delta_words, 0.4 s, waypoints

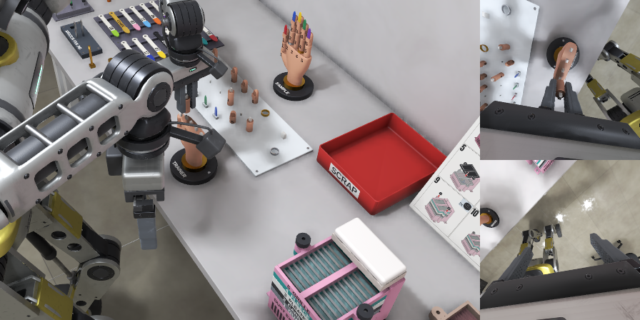R -89 601 487, 0 100 0, 10 0 -99, 110. L -69 789 917, 0 100 0, -77 0 -64, 16. Base. Camera 1758, 4 72 69, 100 -6 0

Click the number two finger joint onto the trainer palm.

L right 1 down 29 away 1 tipaway 0 close 15 B500500500
